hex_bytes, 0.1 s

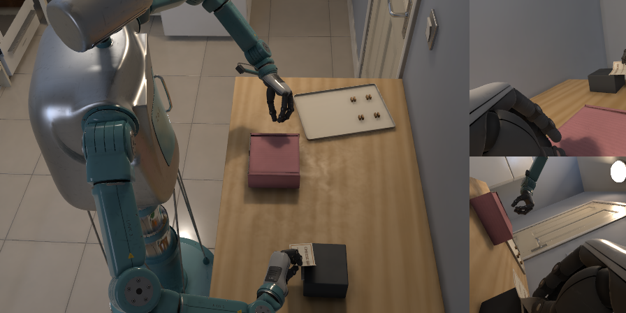R 88 1204 669, 54 71 45, 7 -57 82, 0, tips 15 40 123, 21 52 125, 4 51 125. L 72 1196 1182, -9 78 -62, -78 33 53, 6, tips 15 -36 125, 21 -57 125, 4 -57 126. Base. Camera 1309, -4 76 65, 100 5 0

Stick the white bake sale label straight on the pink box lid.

7E982F7C4800800800FFF800800800800800800800800800800800800800800800EFA800800800800800800800800800800800800
